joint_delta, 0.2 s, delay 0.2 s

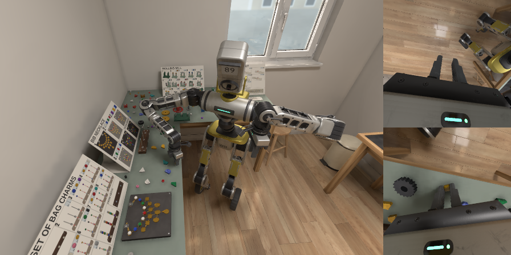R joints 76 56 -98 126 -108 79 -76, 334 -199 16, 1 0 -100, 53 85 0, 15. L joints 124 55 -90 115 120 -106 3, 340 214 316, 0 -1 -100, -87 -49 1, 24. Torso joints 378. Base. Camera 923 229 877, -69 -37 -63, -47 88 -1

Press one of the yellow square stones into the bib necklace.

R542513539523563548540485 B500500500
